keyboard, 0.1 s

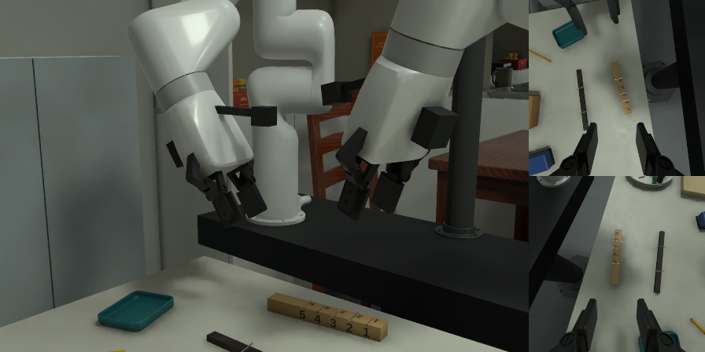R -34 200 769, 44 86 -27, -49 -3 -87, 51. L 118 158 648, -24 95 21, 76 5 65, 49. Camera 340, 0 21 98, 100 1 0

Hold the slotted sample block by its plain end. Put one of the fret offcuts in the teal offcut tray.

R> d10 f20 s4 k2 e1 l3 x7 L> a6 f21 w9 i2 q3 j1 x6
